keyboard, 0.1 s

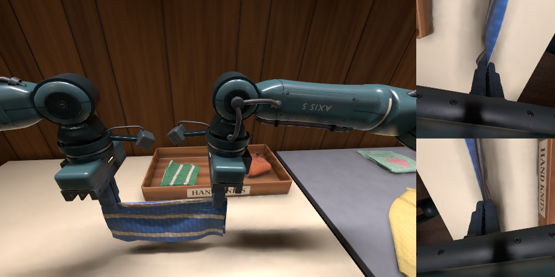R 19 267 240, -9 100 -1, -5 0 100, 2. L -185 268 227, 1 100 0, 5 0 -100, 3. Base. Camera 1211, 0 47 88, 100 0 0

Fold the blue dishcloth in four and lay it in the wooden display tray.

R> x2 L> x3
